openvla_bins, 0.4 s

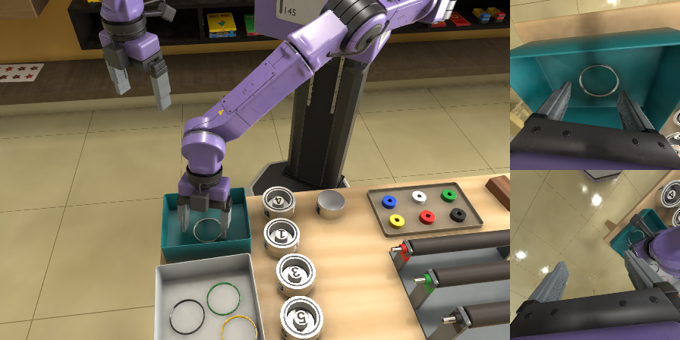R -218 -148 714, -1 69 72, 87 37 -34, 94. L -108 122 789, -7 84 54, 99 14 -9, 77. Camera 687, 1 -69 -72

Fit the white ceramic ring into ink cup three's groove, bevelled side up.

128 128 128 128 128 128 255 129 129 130 127 128 128 210
